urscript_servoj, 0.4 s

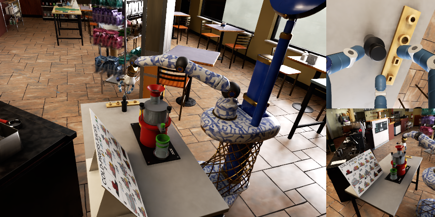R joints 27 64 -26 45 27 59 55, 626 -422 158, 23 -17 -96, -22 -97 12, 52, tips 0 -34 147, 29 17 147, -29 17 147. Torso joints 490. Base. Camera 924 1011 878, -34 -80 -50, -94 34 9
servoj([0.4757, 1.1111, -0.4495, 0.7833, 0.4640, 1.0266, 0.9571])
rq_move(162)
set_thumb([0.000, -0.034, 0.147])
set_index([0.029, 0.017, 0.147])
set_middle([-0.029, 0.017, 0.147])
set_torso([0.490])
set_base([0.000, 0.000, 0.0000])

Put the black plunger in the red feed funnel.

servoj([0.4871, 1.1347, -0.4424, 0.7679, 0.4698, 1.0099, 0.9514])
set_index([0.030, 0.017, 0.147])
set_base([0.000, 0.000, -0.0001])
